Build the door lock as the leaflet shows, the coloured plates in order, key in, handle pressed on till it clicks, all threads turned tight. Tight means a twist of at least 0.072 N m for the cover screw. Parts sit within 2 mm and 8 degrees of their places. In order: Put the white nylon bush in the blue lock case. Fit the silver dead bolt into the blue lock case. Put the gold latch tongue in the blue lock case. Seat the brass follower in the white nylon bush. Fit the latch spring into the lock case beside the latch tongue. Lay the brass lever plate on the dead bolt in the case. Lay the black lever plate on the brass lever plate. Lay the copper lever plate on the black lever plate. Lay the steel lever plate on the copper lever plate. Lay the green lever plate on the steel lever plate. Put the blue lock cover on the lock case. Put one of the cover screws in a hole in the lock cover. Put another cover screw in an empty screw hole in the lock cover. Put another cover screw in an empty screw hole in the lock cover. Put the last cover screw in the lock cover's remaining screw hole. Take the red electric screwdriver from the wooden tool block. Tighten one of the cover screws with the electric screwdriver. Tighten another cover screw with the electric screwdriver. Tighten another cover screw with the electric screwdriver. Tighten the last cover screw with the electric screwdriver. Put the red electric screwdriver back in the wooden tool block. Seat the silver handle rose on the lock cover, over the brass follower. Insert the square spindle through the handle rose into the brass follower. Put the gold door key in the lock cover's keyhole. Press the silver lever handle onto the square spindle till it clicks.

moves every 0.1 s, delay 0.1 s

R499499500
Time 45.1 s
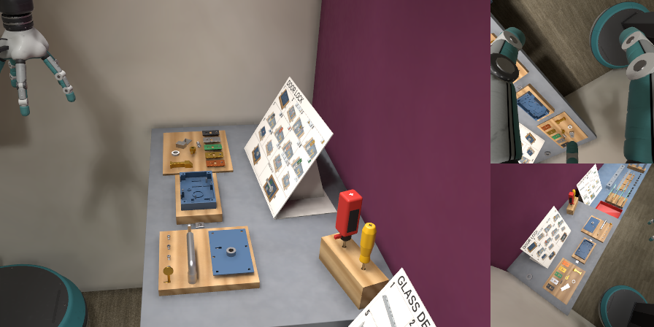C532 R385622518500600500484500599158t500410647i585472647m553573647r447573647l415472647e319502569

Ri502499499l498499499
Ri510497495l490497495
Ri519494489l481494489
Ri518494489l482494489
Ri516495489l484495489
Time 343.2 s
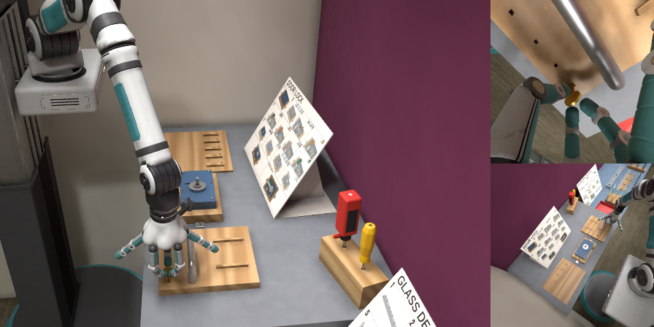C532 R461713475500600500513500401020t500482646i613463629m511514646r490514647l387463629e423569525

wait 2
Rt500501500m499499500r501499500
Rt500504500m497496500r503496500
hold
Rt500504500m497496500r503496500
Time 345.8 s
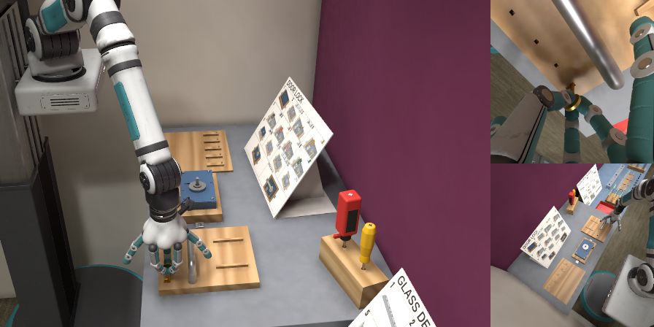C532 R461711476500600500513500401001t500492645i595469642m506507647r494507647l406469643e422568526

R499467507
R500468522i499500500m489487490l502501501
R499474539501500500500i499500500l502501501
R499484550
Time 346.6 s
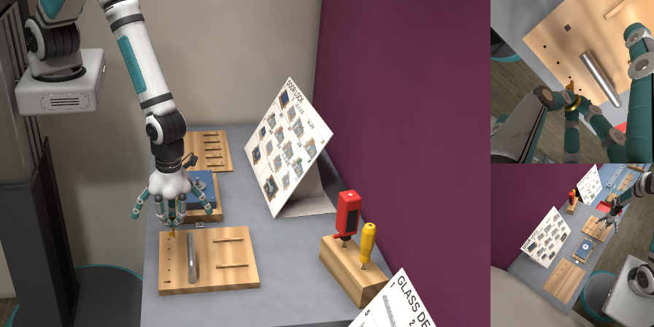C532 R462695502500600500513500401001t500492645i590471645m506507647r494507648l410471645e420549543

R499499555
R499499555501500499500
R499499555
R499499555
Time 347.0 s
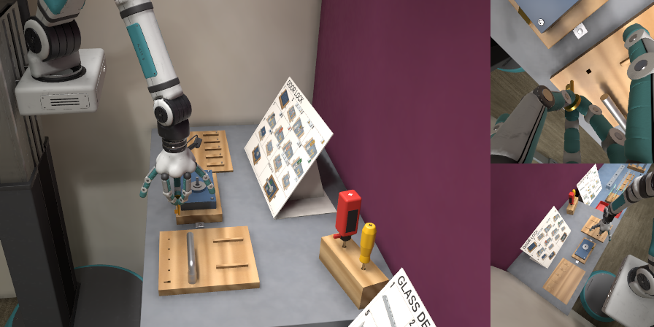C532 R462695525500600500512500401001t500492645i589471645m506507647r494507648l411471645e422544554

R500499555
R500499554
R499499553
R499501548
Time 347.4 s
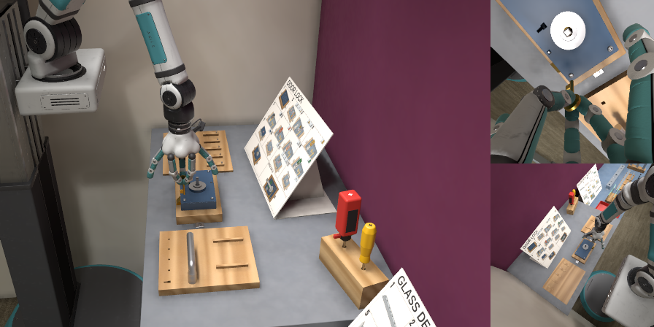C532 R463695548501600500512500401001t500492645i589471645m506507647r494507648l411471645e424540566

R499503542
R499507531
R500510520
R499507509
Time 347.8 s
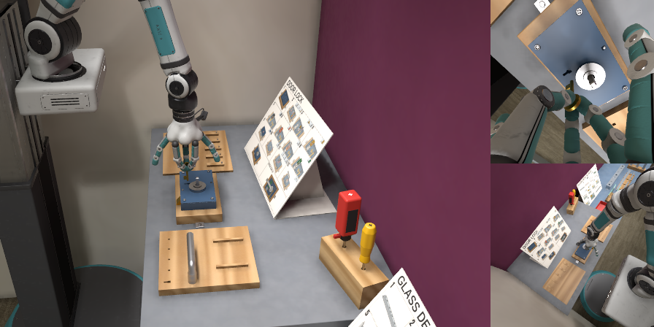C532 R464697566501600500512500401001t500492645i589471645m506507647r494507648l411471645e427540575

hold
hold
R499499499501500500500
hold
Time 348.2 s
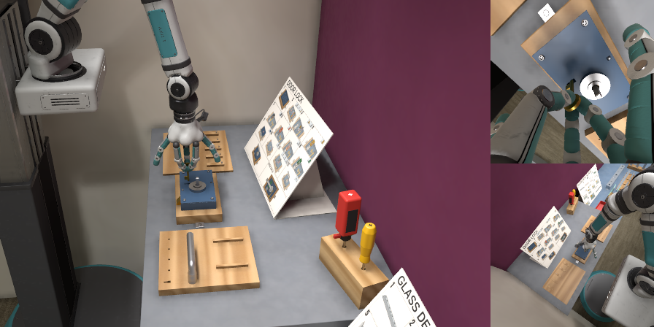C532 R464699569501600501512501401001t500492645i589471645m506507647r494507648l411471645e428541576

hold
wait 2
Rm488488489
R499500499
hold
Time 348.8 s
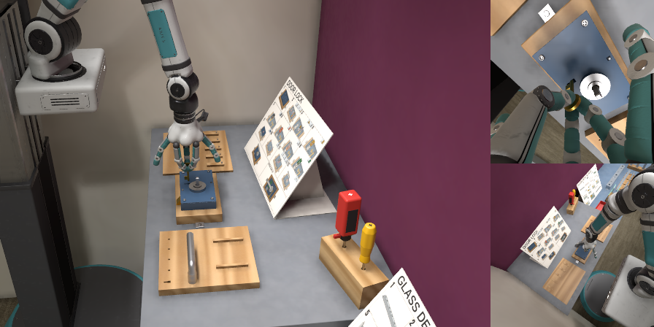C532 R464699569501600501512501401001t500492645i589471645m506507647r494507648l411471645e429541576

R500499499
hold
R499499499
R499499500499500500500
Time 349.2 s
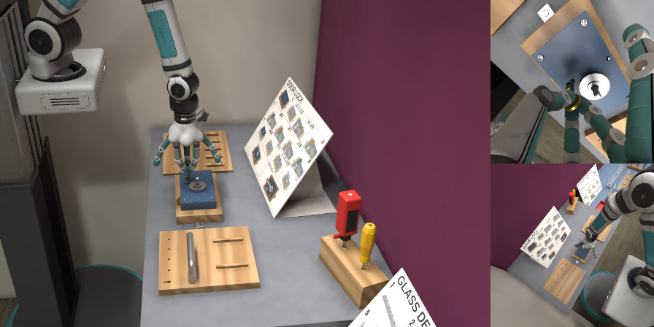C532 R464699569501600501512501401001t500492645i589471645m506507647r494507648l411471645e429541576

R499499500498500500500
R499499501496500501500
R499499501496500501500
R500499500497500501500
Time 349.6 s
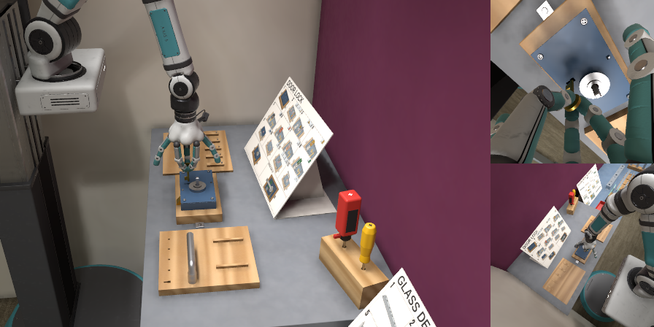C532 R464699569499600497512498401001t500492645i589471645m506507647r494507648l411471645e429541577

hold
R499500499
R499500500
hold
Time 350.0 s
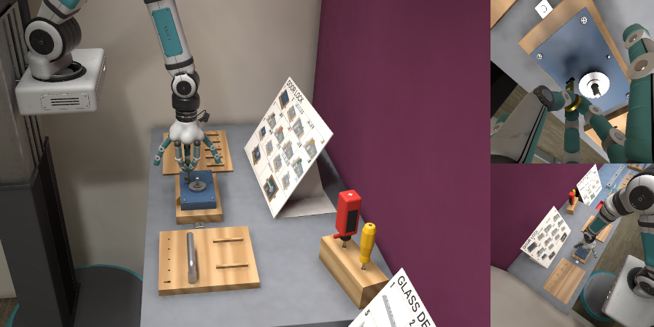C532 R464699569499600496512496401001t500492645i589471645m506507647r494507648l411471645e429541578

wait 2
Rr512487489
R500500499
R500502499
R500504499
R499505500
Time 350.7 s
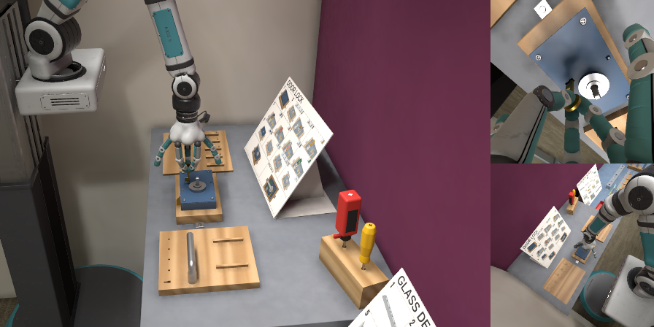C532 R464700569499600496512496401001t500492645i589471645m506507647r494507648l411471645e430542578

R498505500500500499500
R498505500
R499505499
R500505499
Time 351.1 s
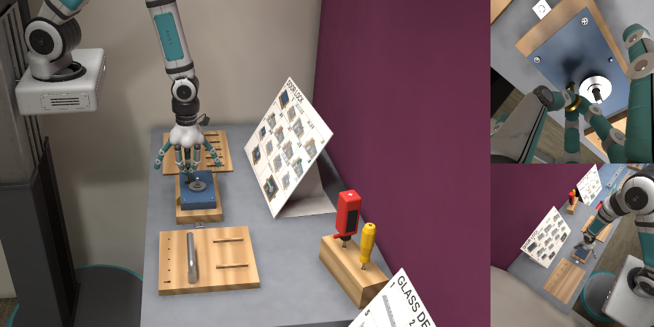C532 R464703569499600496512496401001t500492645i589471645m506507647r494507648l411471645e432543577

R499505500
R498505500
R499505500
R499504499
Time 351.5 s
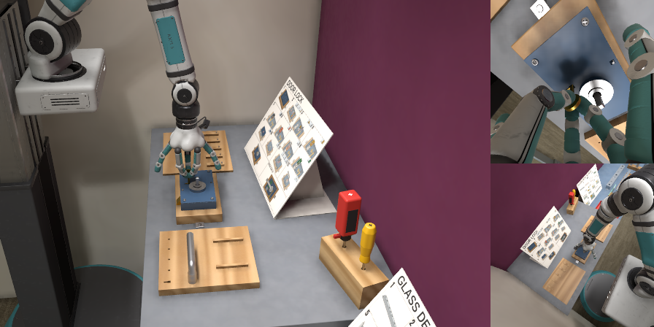C532 R464705569500600496512496401001t500492645i589471645m506507647r494507648l411471645e434545577

R499504499
hold
hold
Rt500511494m487488489
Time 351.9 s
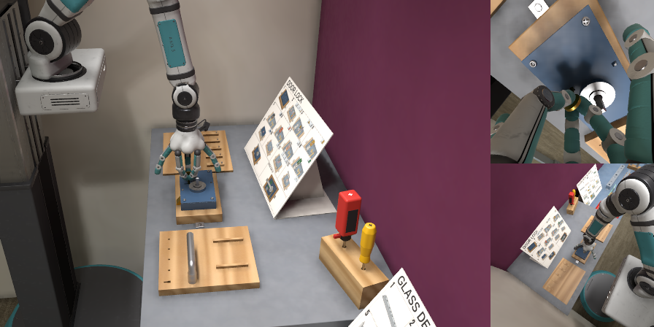C532 R464707569499600496512496401001t500492645i589471645m506507647r494507648l411471645e435546577

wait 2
Rt500508495m491491492r510490492
Rt500503499m497497498r503497498
Rt500499500m500501500r500501500
hold
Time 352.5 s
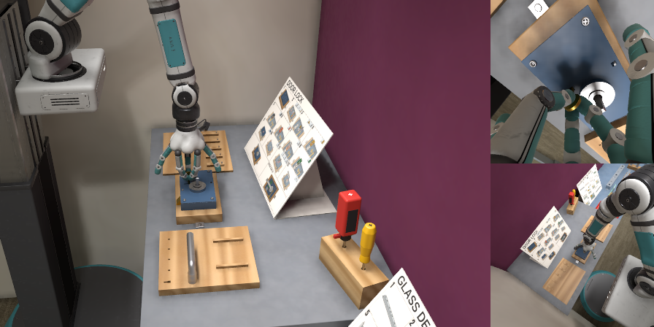C532 R464706569500600496512496401003t500492646i589471645m506508648r494508648l411471645e435546577

Rt500499499m500500499r500500499
Rt500499499m500500499r500500499
Rt500497499m501502499r499502499
Rt500492500i508497496m503505499r496506499l492497496
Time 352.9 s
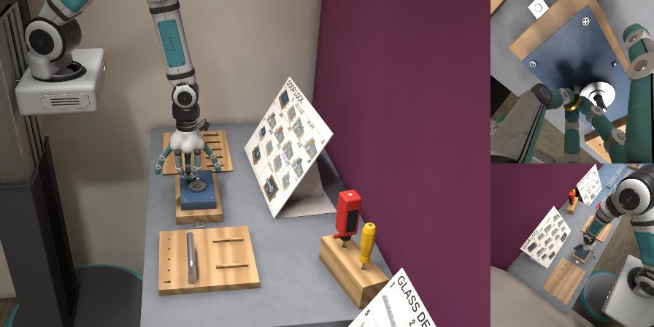C532 R464706569500600496512496401006t500490645i589471645m507509647r493509648l411471645e435546577

Rt500493501i513496492r497505499l487496492
Rt500496501i518494488m503505500l484494489
R500498500i515495489l485495489
R500493500t500500501m503503501
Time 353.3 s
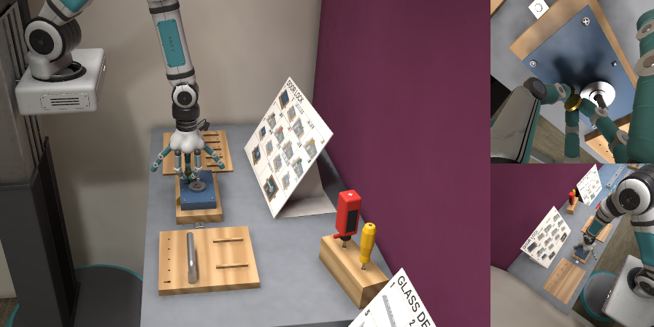C532 R464706569500600496512496401017t500483646i604466637m509513646r490514647l397467637e435546577

R499487500i506498495l493498494
R498485500i504499497m501500500
R498486499m499499500
R499492499
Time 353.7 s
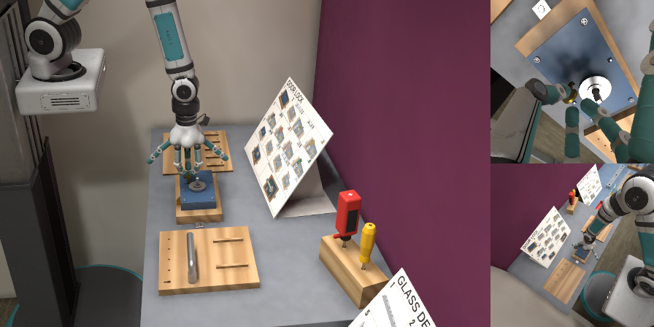C532 R464702569500600496512496401019t500483647i612464630m511515647r490514647l389464630e432543577

hold
hold
R494499500t500502500m499499500r501499500l499500500
R487499500501500500500t500505500m497496500r503496500
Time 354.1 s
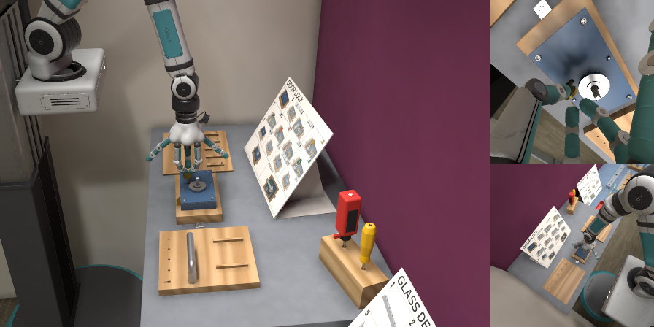C532 R464700569500600496512496401018t500483647i613464629m510514647r490514647l388464629e430542578

R482498499t500506500
R481499499502500500500t500505500m497496500r503496500
R482502499t500503499m499498499r502498499
R486505499502499500500t500507496i498500501m496494497r504494497l502500502
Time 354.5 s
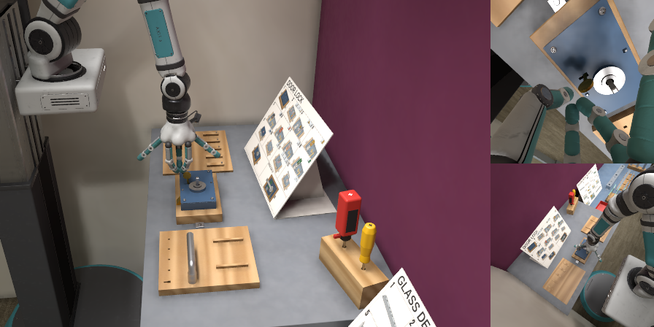C532 R457700569500600498512498401008t500489647i613464629m507510647r492510647l387464629e428540577

R492508500t500501500i500500499m499499500r501499500l500499500
R497510500501500500500t500504498i499500500m497497498r503497498l501500501
R500510500t500507496i496501504m495495496r505495496l504501503
R500508499501500499500t500498501i501500500m499500500r501500500l500500499
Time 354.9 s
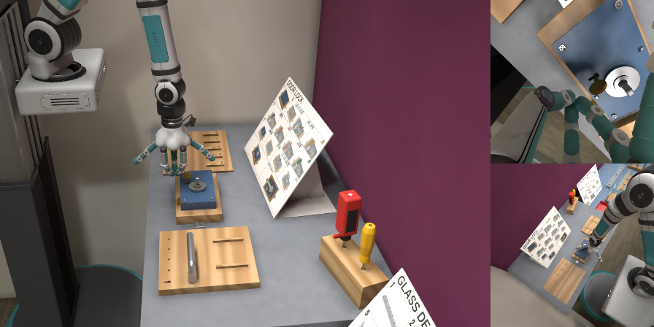C532 R454704569500600499513499401002t500494645i611464630m507507646r493507646l388463630e430542575

R500505499i502499499l498500498
Rm499501501
R499499500t500498501
hold
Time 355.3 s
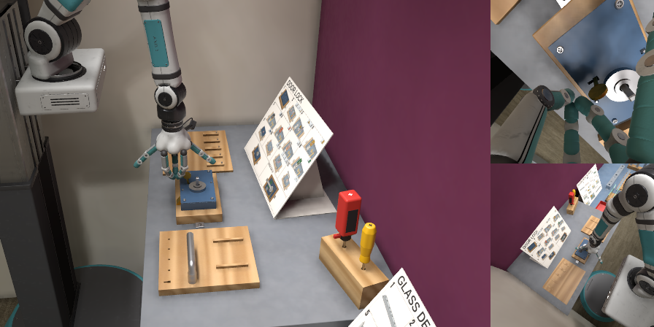C532 R455706569500600500513500401004t500491646i611464630m507508647r493508647l387463629e432544574

Ri502500498
hold
R500499500
R503499501i503499497
R505499501
R504499501
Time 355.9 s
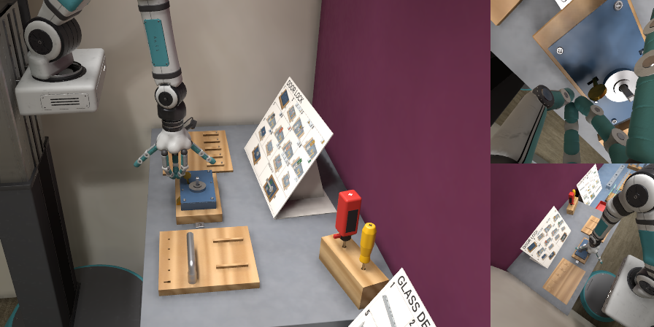C532 R455706569500600500513500401005t500490646i611464631m507508647r493508647l387463629e432544574

hold
R501499500
hold
hold
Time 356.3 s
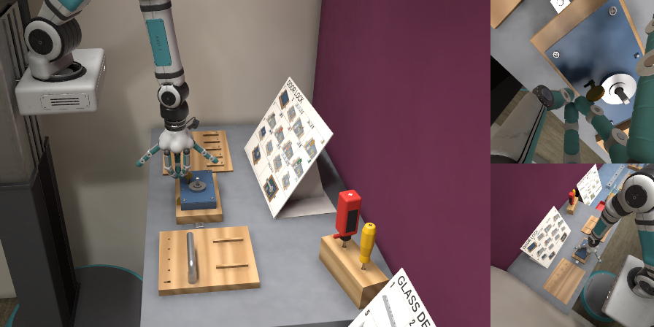C532 R457706570500600500513500401005t500490647i612464630m507508647r493508647l387463629e432544575

R500500499
hold
R500499500
hold
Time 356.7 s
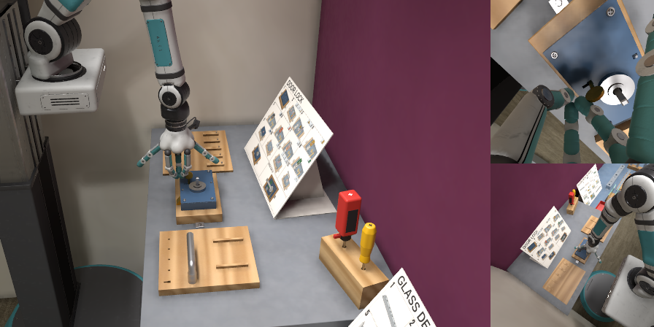C532 R457706570500600500513500401005t500490647i612464630m507508647r493508647l387463629e433544575

hold
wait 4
R498500499
hold
hold
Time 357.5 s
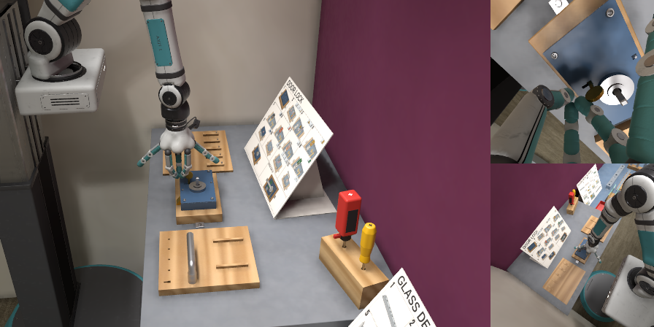C532 R457706570500600500513500401005t500490647i612464630m507508647r493508647l387463629e433544575

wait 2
R498499500
hold
R498499499
R497499499
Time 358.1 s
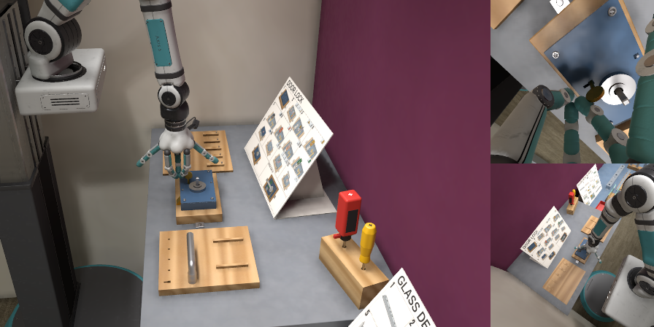C532 R457706570500600500513500401005t500490647i612464630m507508647r493508647l387463629e433544575

R496497499
R495492499
R495487499
R497484499
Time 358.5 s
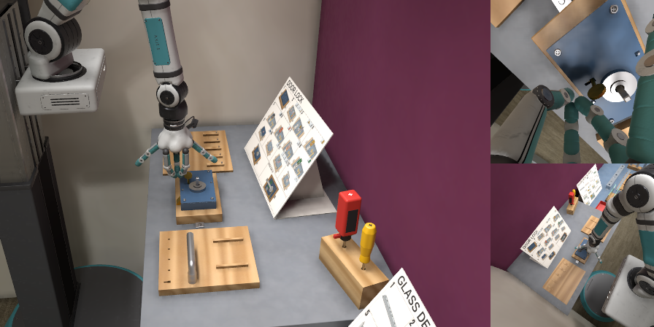C532 R456704569500600500513500401005t500490647i612464630m507508647r493508647l387463629e431543575

R499486500
hold
R499498500
hold
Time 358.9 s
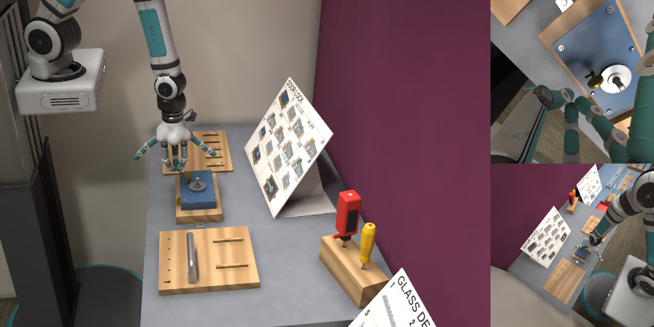C532 R455699569501600500513500401005t500490647i612464630m507508647r493508647l387463629e426539576

hold
R502500484500494500500t500496500m501503500r499503500
R506500467500488500500t500493500m503506500r497506500
R510500453500482500500t500490500m505508500r495508500
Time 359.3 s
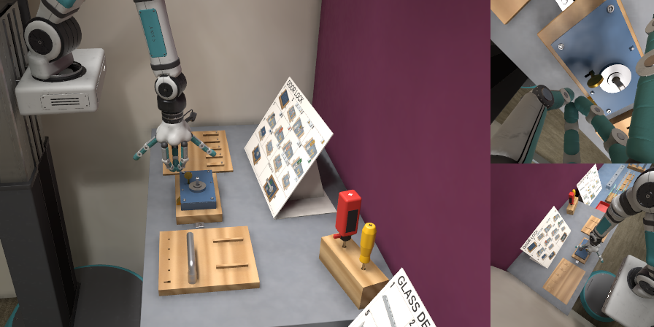C532 R456700567500600500516500401006t500489647i612464630m507508647r493508647l387463629e426539574

R512500447500477500500t500489500m507509500r494509500
R512501444500474500500t500491500m506508500r495508500
R512500444499472500500
R512500444499470500500
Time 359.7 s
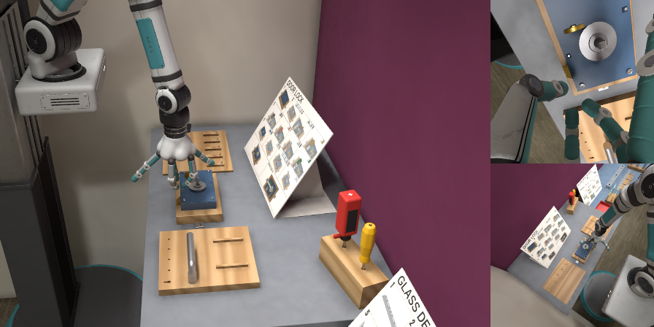C532 R460700546500600501546501411029t500477646i612464630m513518646r487518646l387464629e426543562

R513500444499469500500
R513501445499468500500
R512500445499468500500
R512500445499469500500
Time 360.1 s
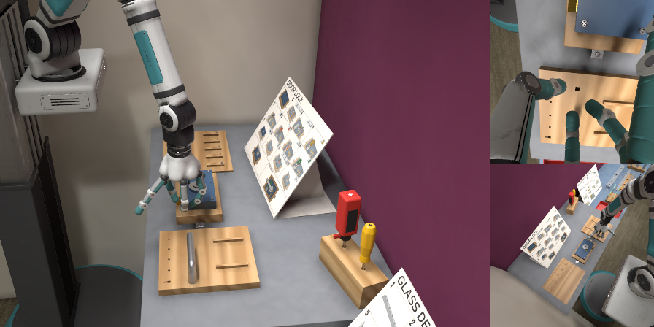C532 R465700522500600501580500440034t500475646i612464630m515520646r485520646l387464629e426548550

R512500445499470500500
R512500445499471500500
R512500446499473500500
R511501451499477500500
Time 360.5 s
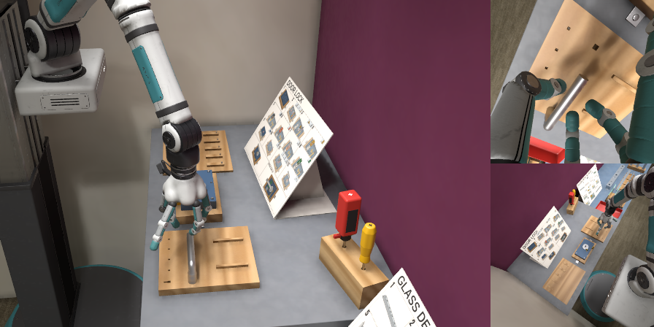C532 R470701498500600500598500481035t500475646i612464630m515520646r485520646l387464629e426556540

R509502457500481500500
R507506468500487499500
R504508478499492499500
R502506490
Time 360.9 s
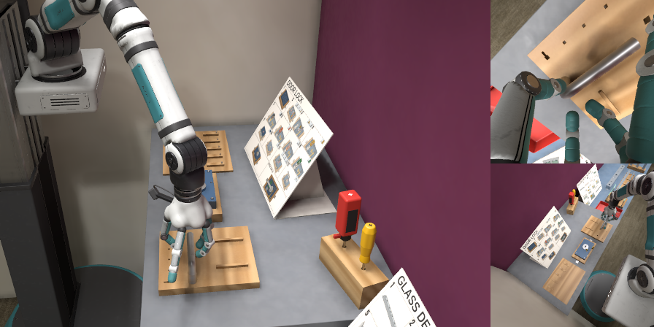C532 R474702479500600501600500509035t500475646i612464630m515520646r485520646l387464629e427566531

R500501497499499500500
hold
hold
hold
